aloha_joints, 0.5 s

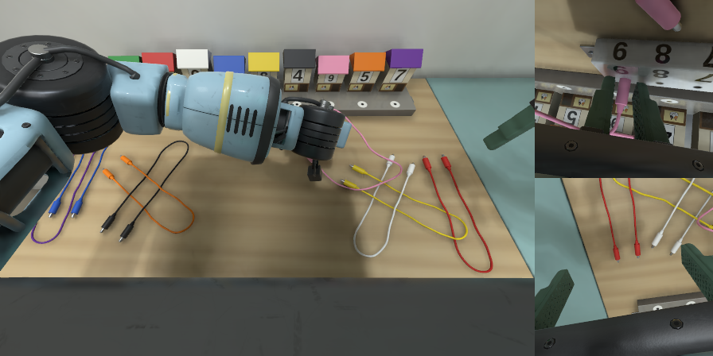R joints 116 78 -62 120 96 -104 38, 428 -391 185, 8 1 -100, -7 100 1, 110. L joints 121 0 -106 90 37 -65 89, 584 -124 42, 69 -25 -68, 34 94 0, 20. Torso joints 298. Base. Head 0 60. Camera 213 0 441, 50 0 -87, 0 -100 0
[2.115, 0.000, -1.848, 1.570, 0.650, -1.140, 1.561, 0.18, 2.025, 1.353, -1.087, 2.094, 1.678, -1.823, 0.671, 1.00, 0.298, 0.000, 0.000, 0.000, 0.001, 1.052]

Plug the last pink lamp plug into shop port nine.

[2.164, 0.027, -1.843, 1.679, 0.674, -1.197, 1.604, 0.18, 2.025, 1.354, -1.087, 2.094, 1.678, -1.824, 0.672, 1.00, 0.298, 0.000, 0.000, 0.000, -0.002, 1.051]
